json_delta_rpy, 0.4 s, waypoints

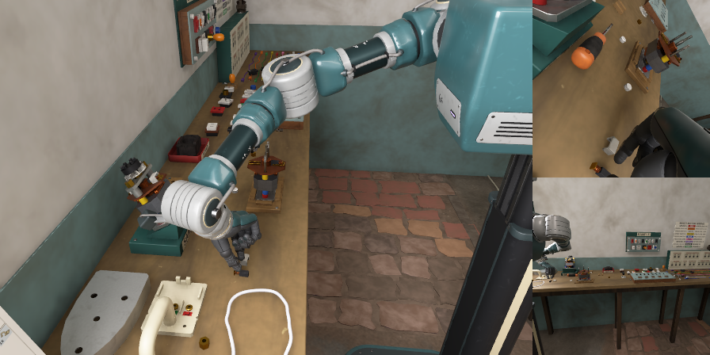R 459 104 841, -26 2 -97, -9 -100 0, 5, tips 15 33 125, 15 61 125, 6 43 74, -10 40 66, -21 39 59. Base. Camera 346 686 1375, 9 -86 -51, -99 -10 0

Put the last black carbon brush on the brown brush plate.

{"arm": {"position": {"x": -7.2, "y": -0.8, "z": -26.9}, "rotation": {"roll": 0.0, "pitch": 0.0, "yaw": 0.2}, "thumb": {"thumb_x": 0.0, "thumb_y": -0.8, "thumb_z": -1.0}, "index": {"index_x": -0.1, "index_y": -0.4, "index_z": 0.0}, "middle": {"middle_x": -0.1, "middle_y": 0.0, "middle_z": 0.1}, "ring": {"ring_x": 0.0, "ring_y": 0.0, "ring_z": 0.2}, "little": {"little_x": 0.1, "little_y": 0.6, "little_z": -0.2}}, "base": {"forward": 0.0, "left": 0.1, "turn_left": 0.0}}
